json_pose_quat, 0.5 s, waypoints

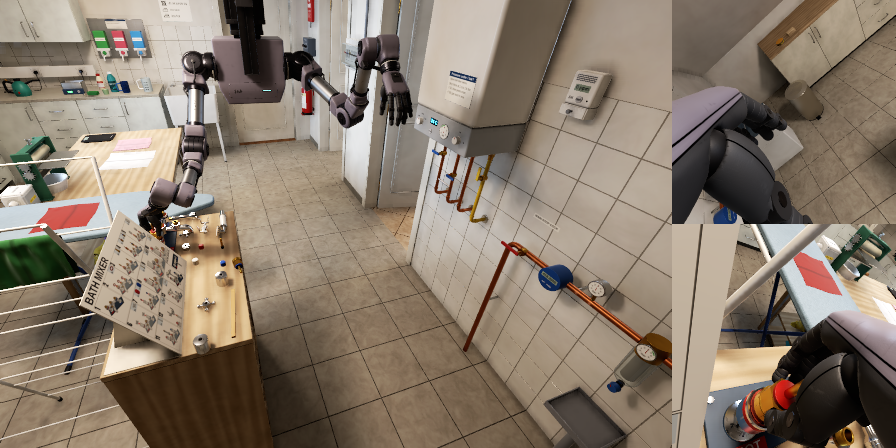R 494 -431 110, 1 0 -100, -62 -78 0, 24, tips 13 27 124, 22 66 125, 5 67 125, -12 43 56, -28 40 51. L 592 425 530, 0 0 -100, -100 0 0, 96, tips 15 12 123, 26 -105 124, 5 -106 125, -16 -106 122, -40 -102 103. Base. Camera 1602 -21 831, -80 22 -57, 25 97 3
{"right": {"position": [0.494, -0.431, 0.110], "rotation": [0.001, 0.944, -0.330, 0.004], "gripper": 0.024, "thumb": [0.013, 0.027, 0.124], "index": [0.022, 0.066, 0.125], "middle": [0.005, 0.067, 0.125], "ring": [-0.012, 0.043, 0.056], "little": [-0.028, 0.040, 0.051]}, "left": {"position": [0.592, 0.425, 0.530], "rotation": [0.001, -0.707, 0.707, 0.000], "gripper": 0.096, "thumb": [0.015, 0.012, 0.123], "index": [0.026, -0.105, 0.124], "middle": [0.005, -0.106, 0.125], "ring": [-0.016, -0.106, 0.122], "little": [-0.040, -0.102, 0.103]}, "base": [0.000, 0.000, 0.000]}

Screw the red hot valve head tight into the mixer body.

{"right": {"position": [0.494, -0.432, 0.110], "rotation": [-0.001, 0.886, -0.464, -0.001], "gripper": 0.009, "thumb": [0.018, 0.044, 0.119], "index": [0.021, 0.059, 0.123], "middle": [0.005, 0.059, 0.122], "ring": [-0.012, 0.042, 0.056], "little": [-0.028, 0.041, 0.050]}, "left": {"position": [0.593, 0.425, 0.530], "rotation": [0.000, -0.707, 0.707, 0.000]}}
